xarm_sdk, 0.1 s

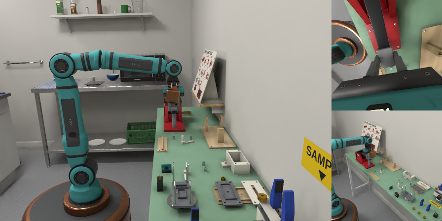R 558 148 124, 0 0 -100, 98 18 0, 37. Camera 761 -1204 490, -17 95 -26, 98 17 -3
arm.set_servo_cartesian([558.0, 148.1, 124.5, 179.8, 0.0, 100.6])
arm.set_gripper_position(288)

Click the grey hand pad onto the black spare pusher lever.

arm.set_servo_cartesian([558.4, 147.8, 122.6, 179.8, -0.2, 100.5])
arm.set_gripper_position(212)
